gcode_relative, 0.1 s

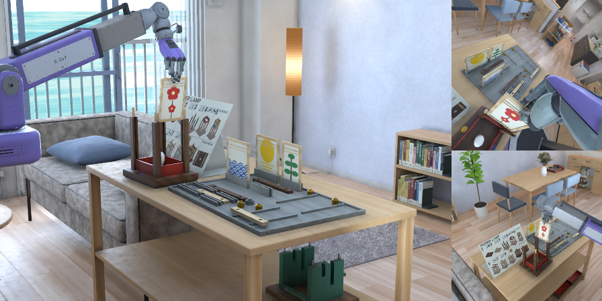R 688 95 1163, 0 19 -98, 9 -98 -19, 2, tips 15 38 122, 23 55 121, 6 55 123, -8 29 65, -17 31 58. Base. Camera -449 -1935 1399, 54 82 -21, 83 -55 -1

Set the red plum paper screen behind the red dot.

G91 G1 X-0.5 Y2.2 Z0.0 A-0.9 B0.2 C0.0 S0.0
